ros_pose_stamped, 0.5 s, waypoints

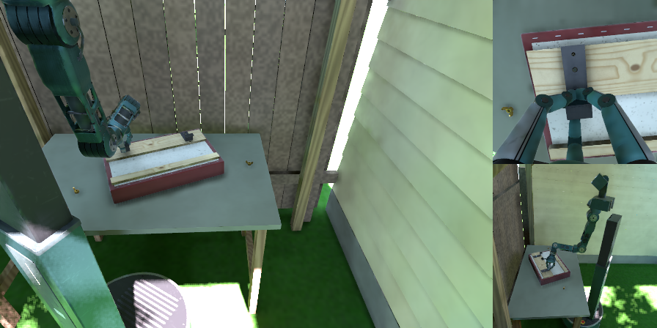R 371 242 119, 13 13 -98, 35 -93 -8, 0, tips 0 -4 152, 7 4 152, -10 6 151. Base. Camera -319 -678 819, 73 35 -59, 46 -89 5
pose: {position: {x: 0.3714, y: 0.2418, z: 0.1190}, orientation: {x: -0.981, y: -0.173, z: -0.076, w: 0.053}}
gripper: {position: 0.0000}
thumb: {thumb_x: 0.0000, thumb_y: -0.0042, thumb_z: 0.1518}
index: {index_x: 0.0067, index_y: 0.0039, index_z: 0.1523}
middle: {middle_x: -0.0097, middle_y: 0.0056, middle_z: 0.1515}
base: {forward: 0.0000, left: 0.0000, turn_left: 0.000}

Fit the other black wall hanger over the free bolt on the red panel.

pose: {position: {x: 0.3714, y: 0.2418, z: 0.1070}, orientation: {x: -0.981, y: -0.172, z: -0.076, w: 0.054}}
gripper: {position: 0.0195}
thumb: {thumb_x: 0.0000, thumb_y: 0.0164, thumb_z: 0.1377}
index: {index_x: -0.0189, index_y: -0.0106, index_z: 0.1310}
middle: {middle_x: 0.0132, middle_y: -0.0084, middle_z: 0.1343}
